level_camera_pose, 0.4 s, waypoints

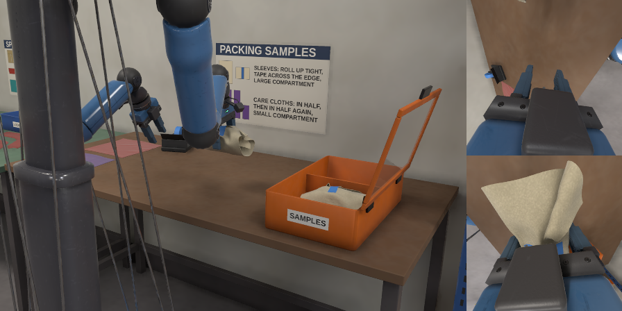R -28 376 1545, 11 98 15, 55 -19 82, 82. L -257 356 1547, 28 86 42, -48 50 -72, 45. Base. Camera 560, 0 27 96, 100 0 0
R493594636511598515555481582082 L436589637528586542452550428045 B500500500

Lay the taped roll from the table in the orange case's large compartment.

R493593636511598515555481582073 B495484500
